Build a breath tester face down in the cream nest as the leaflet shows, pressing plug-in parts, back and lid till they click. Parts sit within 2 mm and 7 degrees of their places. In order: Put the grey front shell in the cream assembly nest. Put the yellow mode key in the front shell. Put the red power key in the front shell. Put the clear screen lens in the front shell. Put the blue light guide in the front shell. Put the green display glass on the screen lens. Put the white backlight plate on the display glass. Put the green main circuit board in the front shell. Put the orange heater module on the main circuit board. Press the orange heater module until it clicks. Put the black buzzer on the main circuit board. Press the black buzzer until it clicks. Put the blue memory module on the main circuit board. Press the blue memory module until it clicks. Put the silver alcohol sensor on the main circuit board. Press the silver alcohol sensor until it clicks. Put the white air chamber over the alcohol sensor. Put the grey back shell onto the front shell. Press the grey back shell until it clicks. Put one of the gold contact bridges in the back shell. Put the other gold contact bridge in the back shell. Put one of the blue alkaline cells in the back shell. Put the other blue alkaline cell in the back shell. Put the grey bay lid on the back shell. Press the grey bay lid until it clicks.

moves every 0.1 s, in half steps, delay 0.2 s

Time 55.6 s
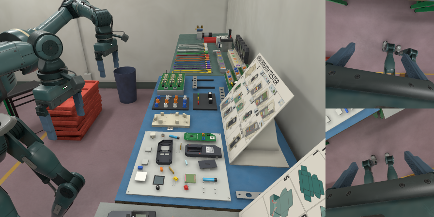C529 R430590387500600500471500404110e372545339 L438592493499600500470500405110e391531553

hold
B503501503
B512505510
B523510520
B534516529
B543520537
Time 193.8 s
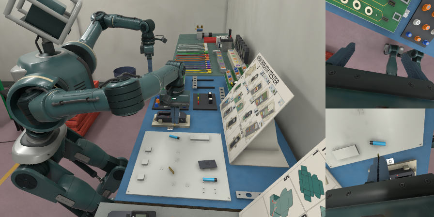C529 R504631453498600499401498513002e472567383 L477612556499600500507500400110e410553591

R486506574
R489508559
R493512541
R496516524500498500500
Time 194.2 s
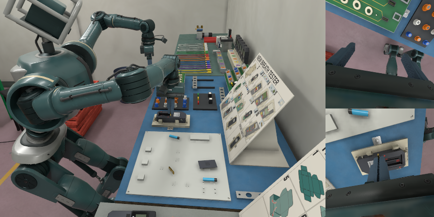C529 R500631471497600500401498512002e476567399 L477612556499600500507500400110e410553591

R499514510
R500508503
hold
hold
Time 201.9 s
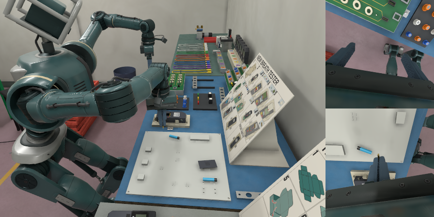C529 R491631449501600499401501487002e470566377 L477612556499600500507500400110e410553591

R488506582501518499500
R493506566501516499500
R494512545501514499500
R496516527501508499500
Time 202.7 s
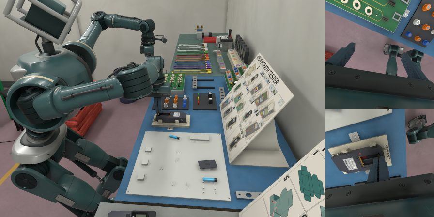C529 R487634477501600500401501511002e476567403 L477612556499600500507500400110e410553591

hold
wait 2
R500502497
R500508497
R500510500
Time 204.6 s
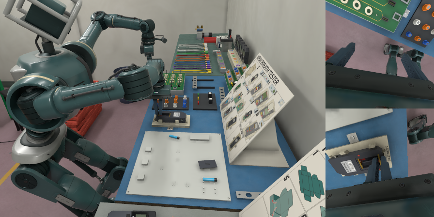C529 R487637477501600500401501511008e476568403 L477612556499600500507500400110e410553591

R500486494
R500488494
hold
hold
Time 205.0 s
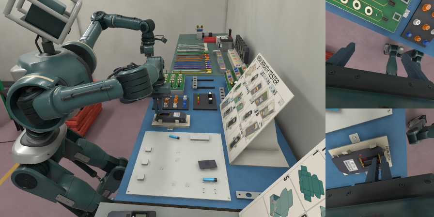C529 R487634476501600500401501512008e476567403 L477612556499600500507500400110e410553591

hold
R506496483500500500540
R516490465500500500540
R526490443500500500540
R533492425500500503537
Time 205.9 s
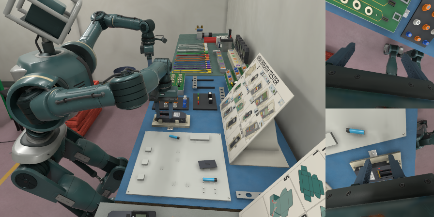C529 R495632459500600500401500511045e473566387 L477612556499600500507500400110e410553591

R551500387
R551502387
R551502387
R550504388e472508458
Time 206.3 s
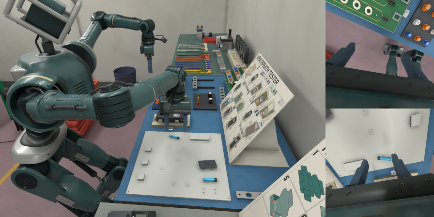C529 R506631434500600500401500511055e467569370 L477612556499600500507500400110e410553591

R550506388e473504465
R548506390
R544510400
R540514412
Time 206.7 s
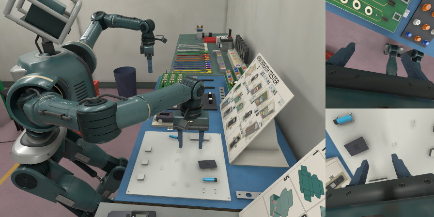C529 R517632409500600500401500511055e460571360 L477613556499600500507500400110e410553591

R533514428499498499500
R526516443
R516520465
R510522482
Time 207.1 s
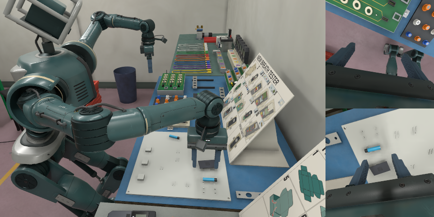C529 R526634389500600500401500511055e458574356 L477612556499600500507500400110e410553591

R503514492
hold
hold
hold
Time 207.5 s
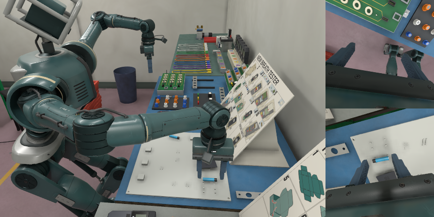C529 R529639384500600500401500511055e458576356 L477612556499600500507500400110e410553591

R503510511
R504520518
R503522514
R500516503
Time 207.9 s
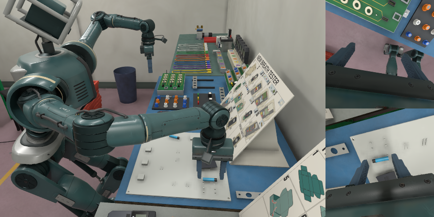C529 R529639385500600500401500511055e459577357 L477612556499600500507500400110e410553591

R500510500
R500504500
R500502500
hold
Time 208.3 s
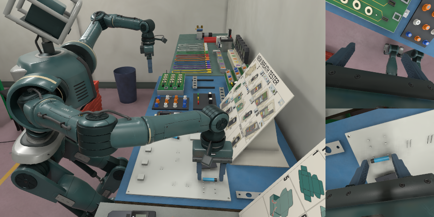C529 R529643387500600500401500511055e460578358 L477612556499600500507500400110e410553591

R500500500
hold
R500500500500500500485
hold
hold
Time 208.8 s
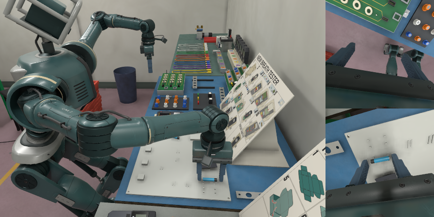C529 R529643387500600500401500511055e460578357 L477612556499600500507500400110e410553591

hold
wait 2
R499482501
R497464508
R487458532
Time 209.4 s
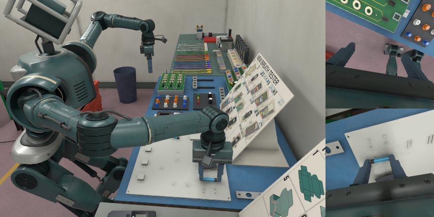C529 R529643387500600500401500511044e460578357 L477612556499600500507500400110e410553591

R477462559
R467468583e507476513
R460476602e513476521
R456484609e518484527
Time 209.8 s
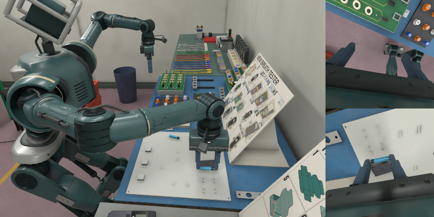C529 R526635393500600500401500511044e459575358 L477612556499600500507500400110e410553591

R456490612501500501500e523488534
R454494613e525484542
R454496613
R456496612
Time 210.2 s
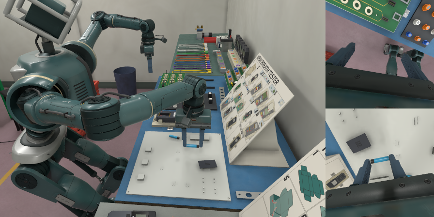C529 R517631417500600500401500511044e463570364 L477612556499600500507500400110e410553591

R456498612
R456500612
R456500612
R459502603
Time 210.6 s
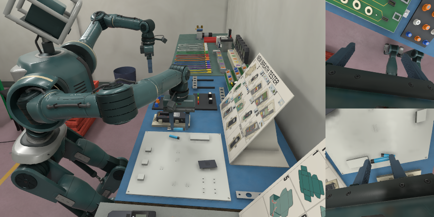C529 R507630442500600500401500511044e470568376 L477612556499600500507500400110e410553591

R463504590e517492574
R469506576
R476508564
R483512545
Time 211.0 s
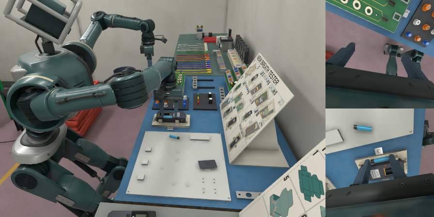C529 R497631464500600500401500511044e475566393 L477612556499600500507500400110e410553591

R490514527
R494512511500502500500
R499508501
hold
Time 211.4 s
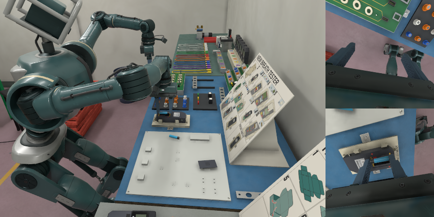C529 R493633475500600500401500511044e476567402 L477612556499600500507500400110e410553591

hold
hold
R500502500
R500504500
R500508500
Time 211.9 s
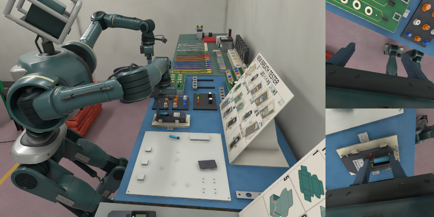C529 R493634475500600500401500512044e476568402 L477612556499600500507500400110e410553591

R500510500
R499508499
R499506499
hold
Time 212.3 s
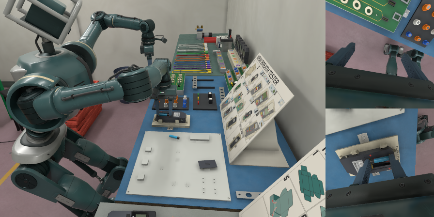C529 R493636475500600500401500511044e476569402 L477612556499600500507500400110e410553591

hold
hold
R500500500500500500510
R500500500500500500505
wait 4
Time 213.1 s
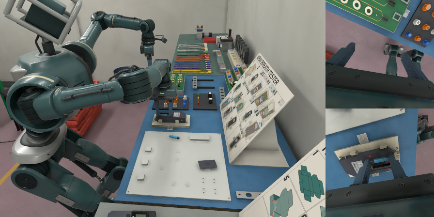C529 R493637475500600500401500511044e477569402 L477612556499600500507500400110e410553591

R500498500
R500492500
R501486499
R500486494
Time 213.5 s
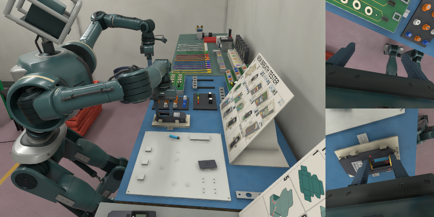C529 R493637475500600500401500511049e476569402 L477612556499600500507500400110e410553591

R499488493
hold
hold
hold
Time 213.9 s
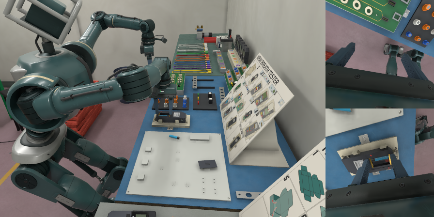C529 R492634474500600500401500511049e476567401 L477612556499600500507500400110e410553591

R503498494500530500506
R506494486500562500500
R507494482500574500500
R509496480500578500500
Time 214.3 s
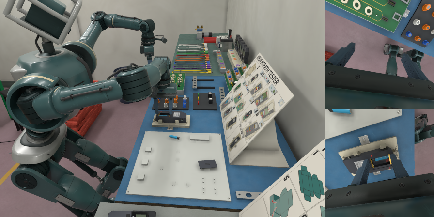C529 R493633473500600500402500520054e476567400 L477612556499600500507500400110e410553591

R509498477500582500500e493482484
R509498477500582500500
R510498476500580500500
R510498476500580500500
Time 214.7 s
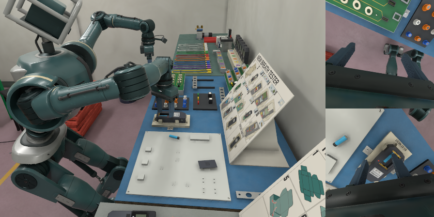C529 R495632469500600500431500572055e475564397 L477612556499600500507500400110e410553591

R509500475500582500500
R509500475500582500500
R511500475500580500500
R510502476500580500500e492484486
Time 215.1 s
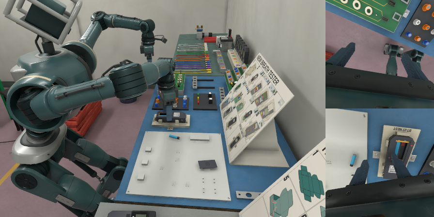C529 R497632464500600500485500599055e473562393 L477612556499600500507500400110e410553591

R509502475500582500500e490482487
R509500475500582500500e492486486
R510502476501580501500e493488487
R511504475500580500500
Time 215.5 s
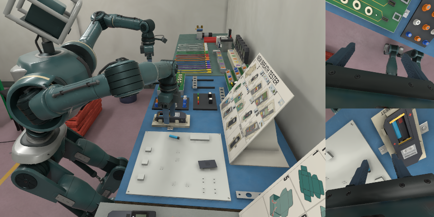C529 R499632458500600500546500589055e472558390 L477612556499600500507500400110e410553591

R510504476500580500500
R509506477500580500500
R510506476500582500500
R509508477500582500500
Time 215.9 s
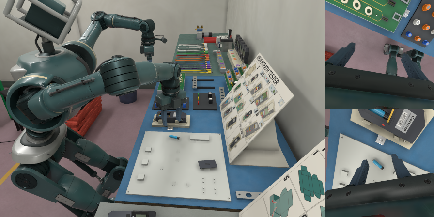C529 R501633452500600500589500546055e470556387 L477612556499600500507500400110e410553591

R507512479499580501500
R506514483500576503500e490474513
R504518490501558501500e482442541
R504518493500536500500e481440555
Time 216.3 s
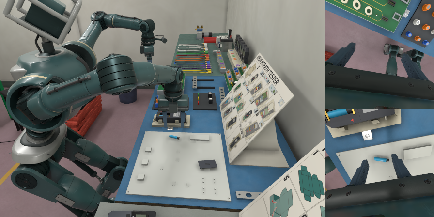C529 R503635447500600500599500486055e469554385 L477612556499600500507500400110e410553591

R504512496499516499500e489466537
Re496490513
hold
hold
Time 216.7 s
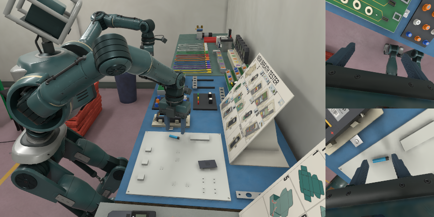C529 R504639445500600500590500456055e465544394 L477612556499600500507500400110e410553591

R494510492
R492520483
R494518486
R499512496
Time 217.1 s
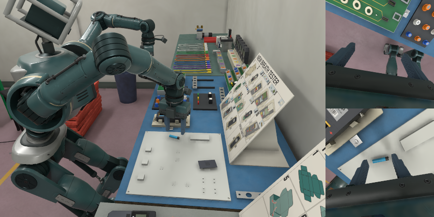C529 R504640445500600500590500456055e465544394 L477612556499600500507500400110e410553591

R500510500
hold
R500504500
hold
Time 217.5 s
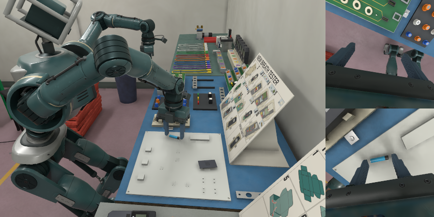C529 R503643443500600500590500456055e466545393 L477612556499600500507500400110e410553591

hold
hold
R500500500500500500486
hold
hold
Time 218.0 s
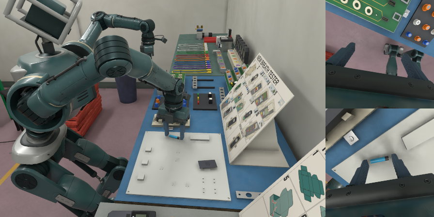C529 R503643443500600500590500456055e466545393 L477612556499600500507500400110e410553591

hold
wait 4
R500480503500498500500
R499462504500490500500
R497460511500460500500
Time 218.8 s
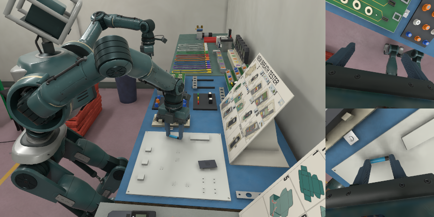C529 R503643443500600500590500456044e466545393 L477612556499600500507500400110e410553591

R494468520500430500500
R493476524500418500500
R491482528500414500500
R491488531500414500500
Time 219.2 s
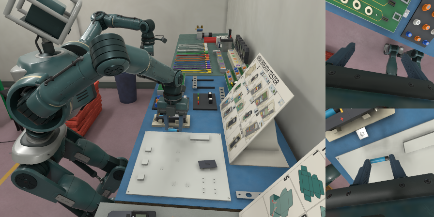C529 R502636446500600500599500484044e465544391 L477612556499600500507500400110e410553591

R493490533500416500500
R493492533501416499500e508510511
R490494533501414499500
R490496533500414500500
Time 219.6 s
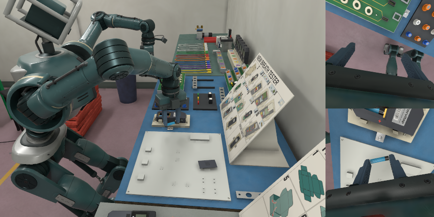C529 R500632452500600500588501547044e467547392 L477612556499600500507500400110e410553591

R490496533500414500500
R493498533500414500500
R491498534500414500500
R491500534500416500500
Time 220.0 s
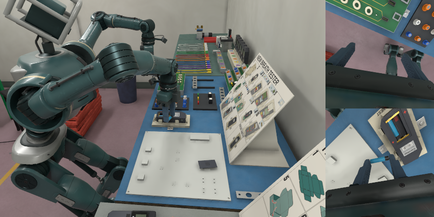C529 R498631459500600500541500591044e469550394 L477612556499600500507500400110e410553591

R490500533501416499500
R490500533501414499500
R491500531500414500500e508512523
R491502531500414500500
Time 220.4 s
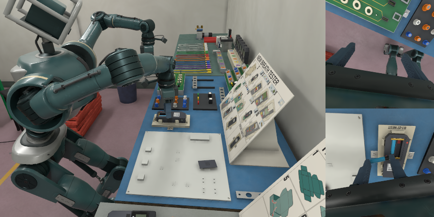C529 R496631467500600500477500597044e472555398 L477612556499600500507500400110e410553591

R491502531500414500500
R493504530500416500500
R493506527500418500500
R494510520501430499500
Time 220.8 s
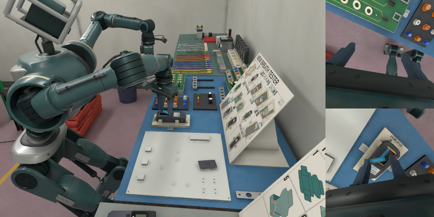C529 R494631474500600500422500562044e474558403 L477612556499600500507500400110e410553591

R496514513501448499500
R499510507500472500500
R500506503
R500504500
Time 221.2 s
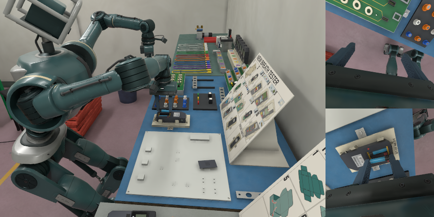C529 R493633478500600500401500515044e475563406 L477612556499600500507500400110e410553591

hold
R500500500500500500500
hold
hold
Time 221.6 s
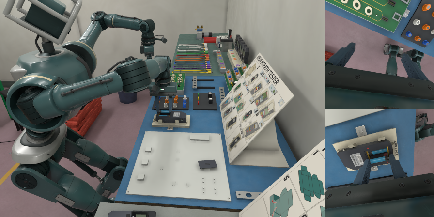C529 R493634479500600500401500511044e475563407 L477612556499600500507500400110e410553591

R501502499
R500506497
R500508497
R500510500
R500508500
R500508500
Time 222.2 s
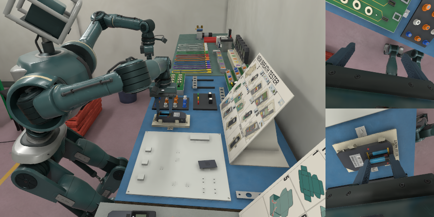C529 R493635478500600500401500511044e476564406 L477612556499600500507500400110e410553591

hold
hold
R500506500
hold
